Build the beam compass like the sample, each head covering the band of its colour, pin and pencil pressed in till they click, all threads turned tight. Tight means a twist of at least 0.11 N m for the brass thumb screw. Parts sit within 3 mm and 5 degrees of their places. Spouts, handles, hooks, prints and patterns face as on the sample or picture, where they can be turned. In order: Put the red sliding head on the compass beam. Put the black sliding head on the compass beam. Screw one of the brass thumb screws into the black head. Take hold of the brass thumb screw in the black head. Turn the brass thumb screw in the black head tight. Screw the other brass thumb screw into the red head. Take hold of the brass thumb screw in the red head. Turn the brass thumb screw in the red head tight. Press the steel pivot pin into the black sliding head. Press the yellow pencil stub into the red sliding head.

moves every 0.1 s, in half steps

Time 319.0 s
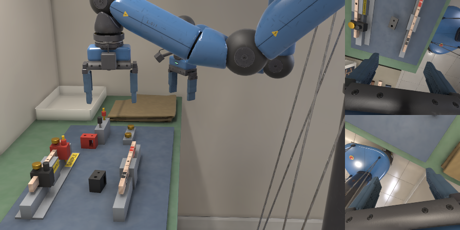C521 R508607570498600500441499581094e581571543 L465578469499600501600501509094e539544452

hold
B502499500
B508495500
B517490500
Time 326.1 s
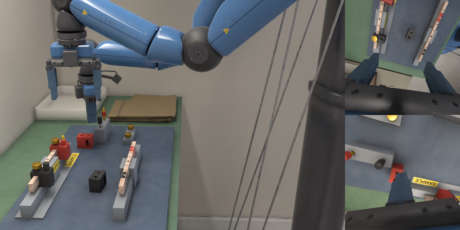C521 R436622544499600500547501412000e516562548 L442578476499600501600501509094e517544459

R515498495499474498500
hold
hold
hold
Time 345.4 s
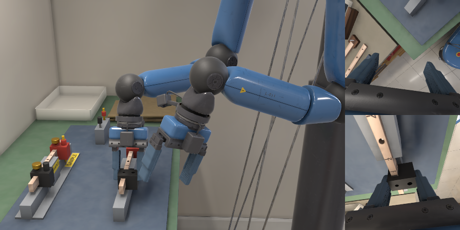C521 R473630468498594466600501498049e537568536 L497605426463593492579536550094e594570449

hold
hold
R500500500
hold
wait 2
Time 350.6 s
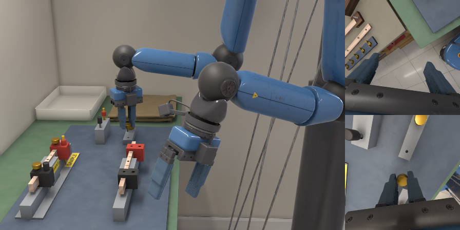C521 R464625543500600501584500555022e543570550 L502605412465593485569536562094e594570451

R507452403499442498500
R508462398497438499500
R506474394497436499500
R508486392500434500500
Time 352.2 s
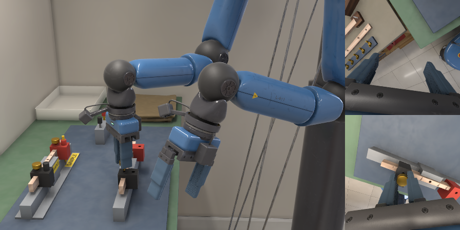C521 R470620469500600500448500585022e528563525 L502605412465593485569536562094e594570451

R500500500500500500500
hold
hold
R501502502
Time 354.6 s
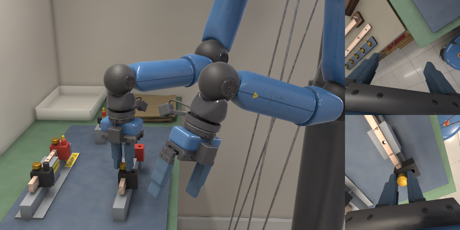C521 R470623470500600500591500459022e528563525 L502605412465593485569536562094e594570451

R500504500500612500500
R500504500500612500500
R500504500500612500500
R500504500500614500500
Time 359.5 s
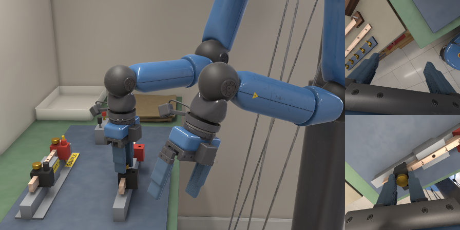C521 R470624470500600500540500592023e528563525 L502605412465593485569536562094e594570451

hold
R501500502500508500500
R501500502500550500500
R500500500500594500500
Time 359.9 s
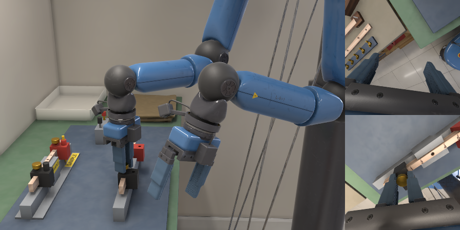C521 R470624470500600500554500584022e528563525 L502605412465593485569536562094e594570451

R500500500500614500500
R500500500500618500500
R500500500500618500500
R500500500500618500500
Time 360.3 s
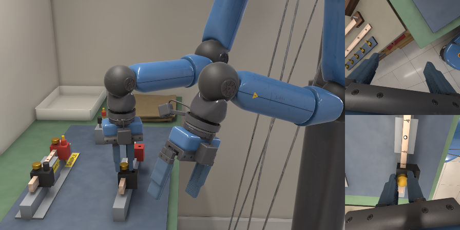C521 R470624470500600500599500513022e528563525 L502605412465593485569536562094e594570451

R500500500500618500500
R500500500500620500500
R503500501500618500500
R503500501500618500500
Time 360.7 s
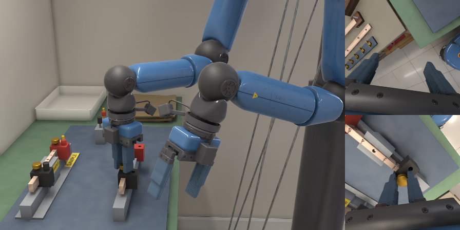C521 R470624470500600500572500430022e528563525 L502605412465593485569536562094e594570451

R502500499500618500500
R502500499499618498500
R502500499499618498500
R502500499500620500500
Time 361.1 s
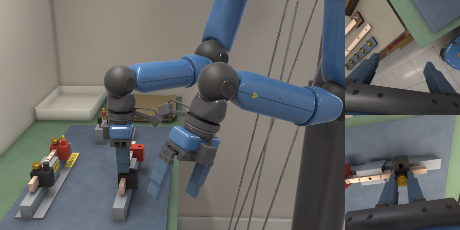C521 R470624470500600500491500400022e528563525 L502605412465593485569536562094e594570451

R502500499500620500500
R502500499500618500500
R502500499499618498500
R502500499499618498500
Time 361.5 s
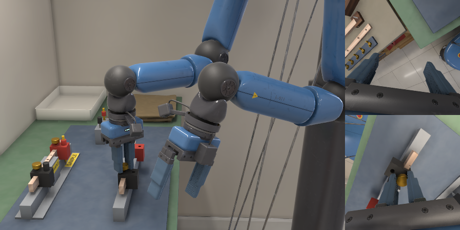C521 R470624470500600500416500445022e528563525 L502605412465593485569536562094e594570451

R502500499500618500500
R502500499500618500500
R502500499500618500500
R502500499500610500510
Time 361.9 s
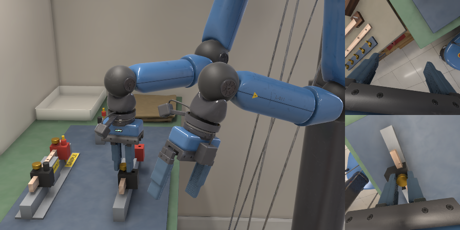C521 R470624470500600501405500531022e528563525 L502605412465593485569536562094e594570451

R502500499499568498508
R502500499499524498500
R500500500
hold
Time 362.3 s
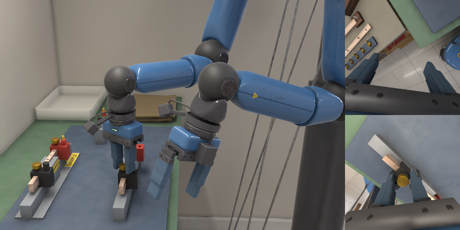C521 R470624470500600501419500559032e528563524 L502605412465593485569536562094e594570451

hold
hold
hold
hold
R500500500498450501500
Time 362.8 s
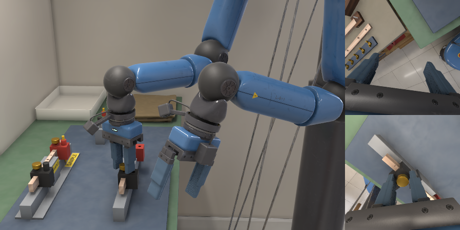C521 R470624470500600500416500554030e528563524 L502605412465593485569536562094e594570451

R500500500498400501500
R501500502500384500500
R500500500500382500500
R502500499500382500500
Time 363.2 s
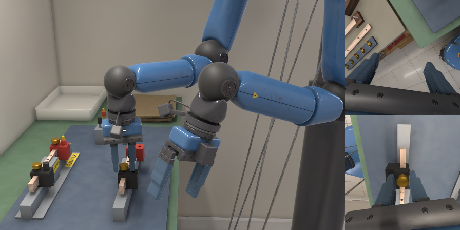C521 R470624470500600500405500470030e528563525 L502605412465593485569536562094e594570451

R502498499500382500500
R501498502500382500500
R500500500500382500500
R500500500500382500500
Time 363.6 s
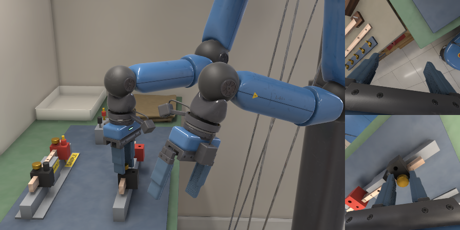C521 R470624470500600500463500407030e528563525 L502605412465593485569536562094e594570451

R500500500500382500500
R501500502500382500500
R501500502500382500500
R500498500500382500500
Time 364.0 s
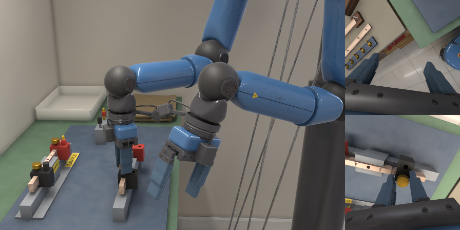C521 R470624470500600500550500413030e528563525 L502605412465593485569536562094e594570451

R500500500500382500500
R500500500500382500500
R500500500500382500500
R500498500500382500500
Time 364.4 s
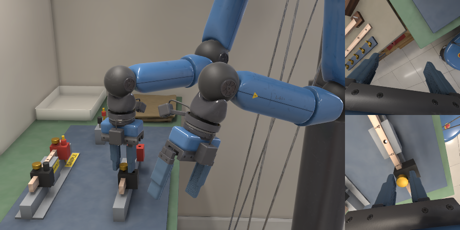C521 R470624470500600500599500485030e528563525 L502605412465593485569536562094e594570451

R500500500500382500500
R500500500500382500500
R501500502500382500500
R501498502500382500500
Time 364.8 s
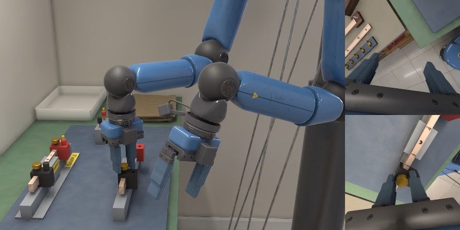C521 R470624470500600500574500568030e528563525 L502605412465593485569536562094e594570451

R500498500500390500470
R500500500500430500500
hold
hold
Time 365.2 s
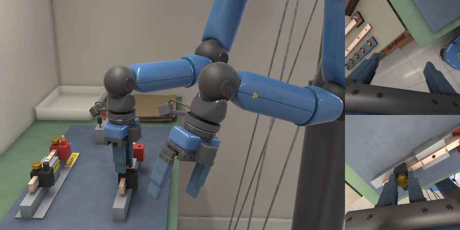C521 R470624470500600500540500592023e528563525 L502605412465593485569536562094e594570451

hold
hold
R500500500500508500500
R500500500500550500500
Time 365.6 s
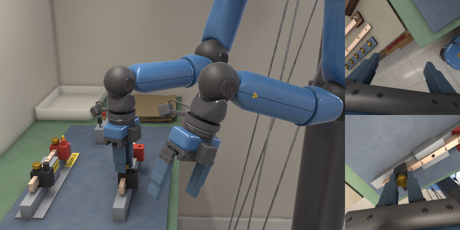C521 R470624470500600500547499589022e528563525 L502605412465593485569536562094e594570451

R502500499500594500500
R502500499501614502500
R500500500501616502500
R500500500498618501500
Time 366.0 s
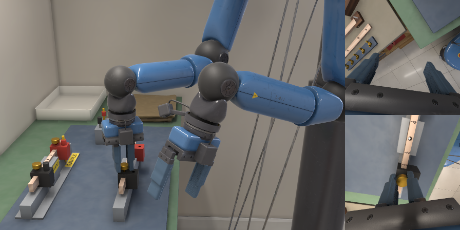C521 R470624470500600500597500524022e528563525 L502605412465593485569536562094e594570451

R502500499498618501500
R502500499500618500500
R500500500499618498500
R500500500499618498500
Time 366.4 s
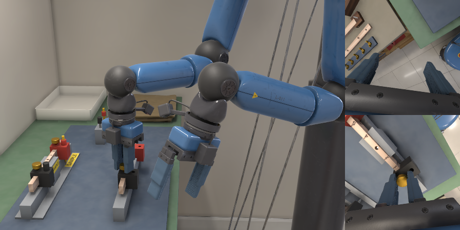C521 R470624470500600500579500439022e528563525 L502605412465593485569536562094e594570451

R502500499500618500500
R502500499500618500500
R502500499500618500500
R502500499499618498500
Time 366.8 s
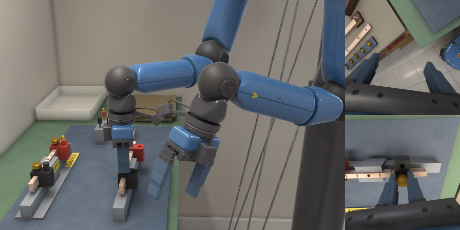C521 R470624470499600500502500400022e528563525 L502605412465593485569536562094e594570451

R502500499499618498500
R502500499500618500500
R502500499500620500500
R502500499499620498500
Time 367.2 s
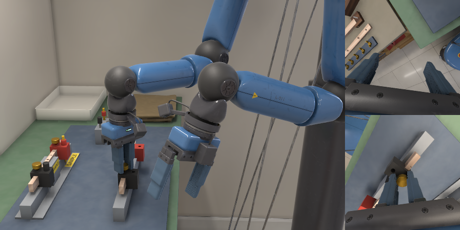C521 R470624470499600500423500437022e528563525 L502605412465593485569536562094e594570451

R502500499499618498500
R502500499500618500500
R502500499500618500500
R502500499499618498500
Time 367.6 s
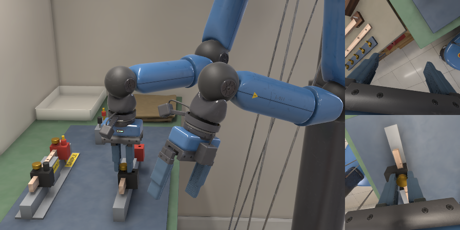C521 R470624470499600501402499520022e528563525 L502605412465593485569536562094e594570451

R502500499497610499510
R502500499497568499508
R502500499499524498500
hold
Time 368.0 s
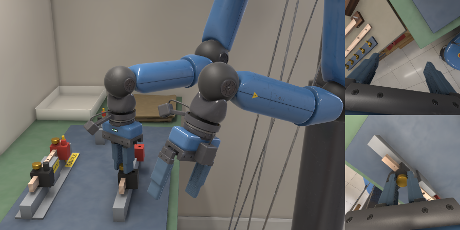C521 R470624470500600500419500559022e528563525 L502605412465593485569536562094e594570451

hold
hold
hold
hold
R500498500500500500500
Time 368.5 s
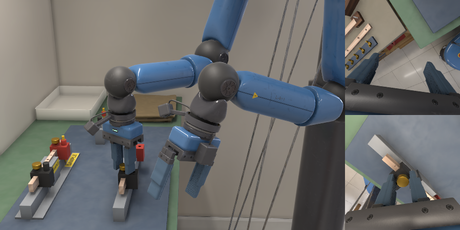C521 R470624470500600500419500558030e528563525 L502605412465593485569536562094e594570451

hold
hold
R500500500
hold
R500500500500492500500
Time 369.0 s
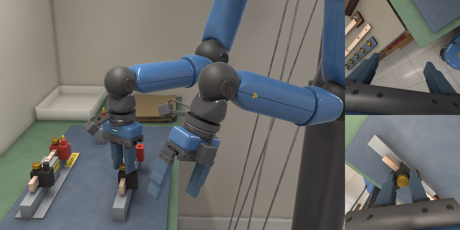C521 R470624470500600500418500558030e528563525 L502605412465593485569536562094e594570451

R500500500500450500500
R500500500500406500500
R500498500500386500500
R500498500500382500500
